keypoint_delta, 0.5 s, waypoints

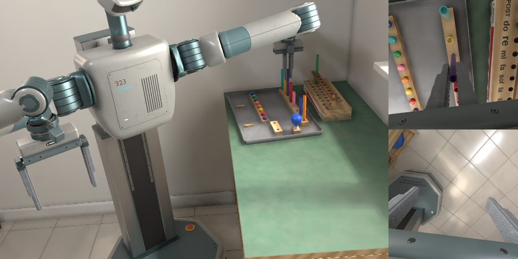R -381 545 751, 0 100 0, -85 0 -53, 128. L 369 691 1719, 0 100 0, 100 0 6, 12. Base. Camera 833, -6 48 88, 99 12 0

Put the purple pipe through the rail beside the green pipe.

R500500500500500500500500500 L610385523488501497512501501 B500500500
